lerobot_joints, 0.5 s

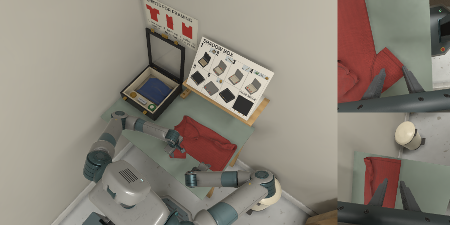R joints 77 23 -124 135 -156 94 37, 466 -103 100, 57 -2 -82, -82 3 -57, 38. L joints 48 35 -79 116 53 -92 -15, 460 134 29, 1 0 -100, -100 4 -1, 52. Torso joints 824. Base. Camera 61 -284 1565, 35 36 -87, 61 -79 -9
{"right_j1.pos": 76.6, "right_j2.pos": 22.9, "right_j3.pos": -123.6, "right_j4.pos": 135.2, "right_j5.pos": -156.0, "right_j6.pos": 94.2, "right_j7.pos": 36.7, "right_grip.pos": 29, "left_j1.pos": 48.1, "left_j2.pos": 34.5, "left_j3.pos": -78.6, "left_j4.pos": 115.7, "left_j5.pos": 52.7, "left_j6.pos": -92.1, "left_j7.pos": -15.1, "left_grip.pos": 41, "t1.pos": 823.8, "forward.pos": 0.0, "left.pos": 0.0, "turn_left.pos": 0.0}

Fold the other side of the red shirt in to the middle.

{"right_j1.pos": 76.6, "right_j2.pos": 22.9, "right_j3.pos": -123.6, "right_j4.pos": 135.2, "right_j5.pos": -156.0, "right_j6.pos": 94.2, "right_j7.pos": 36.7, "right_grip.pos": 29, "left_j1.pos": 47.6, "left_j2.pos": 34.1, "left_j3.pos": -79.0, "left_j4.pos": 114.1, "left_j5.pos": 52.5, "left_j6.pos": -91.2, "left_j7.pos": -15.9, "left_grip.pos": 41, "t1.pos": 823.8, "forward.pos": 0.0, "left.pos": -0.1, "turn_left.pos": 0.0}
